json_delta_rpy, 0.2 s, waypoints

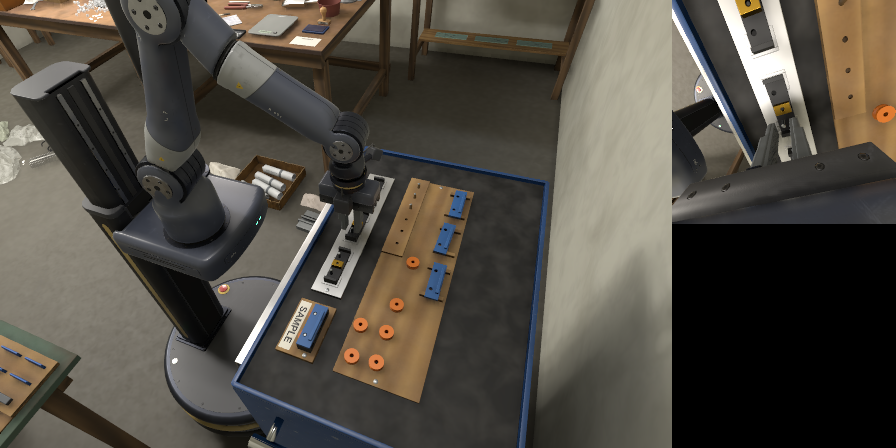R 451 56 37, 0 0 -100, 100 1 0, 18. Base. Camera 679 -470 678, -30 60 -74, 92 38 -7

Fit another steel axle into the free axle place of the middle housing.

{"arm": {"position": {"x": 6.9, "y": 7.9, "z": 6.5}, "rotation": {"roll": 0.0, "pitch": -0.1, "yaw": 0.0}}}
